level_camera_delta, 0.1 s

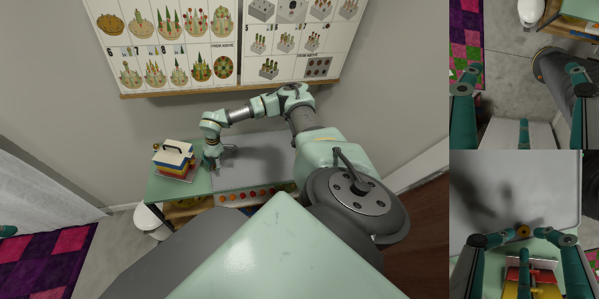R -46 577 430, 0 100 0, -60 0 -80, 38, tips 0 -27 147, 24 13 147, -23 13 147. L -440 296 6, 0 100 0, 64 0 77, 142, tips 0 82 147, 71 -41 147, -71 -41 147. Base. Head -39 48. Camera 632, 0 74 67, 100 0 0

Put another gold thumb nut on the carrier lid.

R500524500500494500500i500500500m500500500 L500500500500500500500 B500500500
